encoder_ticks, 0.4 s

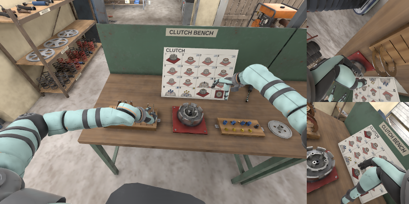R joints 61 40 -49 53 95 -62 -2, 643 -232 217, 0 0 -100, 83 56 0, 81, tips 13 -10 103, 18 89 104, 3 90 105. L joints 41 48 -62 114 41 -55 -58, 475 99 186, 94 -6 -34, 28 70 66, 10, tips 13 -23 105, 13 -56 106, 5 -36 62. Torso joints 422. Base. Head 11 47. Camera 74 15 703, 66 13 -74, 19 -98 0
2742,2503,1490,2651,3131,1347,2029,81,13,-10,103,18,89,104,3,90,105,2512,2599,1337,3350,2517,1425,1383,10,13,-23,105,13,-56,106,5,-36,62,422,0,0,2048,2171,2586

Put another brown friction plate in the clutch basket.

2743,2502,1489,2651,3131,1347,2030,81,13,-10,103,18,89,104,3,90,105,2503,2744,1397,3347,2772,1510,1461,10,12,-24,105,13,-56,106,5,-36,62,422,0,0,2048,2171,2586
